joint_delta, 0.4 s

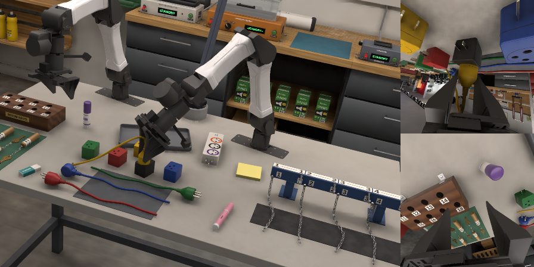R joints 0 20 81 75 87 2, 398 -291 122, 9 4 -100, 4 100 5, 75. L joints 25 15 111 8 82 -8, 476 89 60, 59 -42 -70, 58 81 0, 35. Camera 1614 781 819, -81 -37 -45, -47 87 13

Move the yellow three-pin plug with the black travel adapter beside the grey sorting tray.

L504483457577500500490
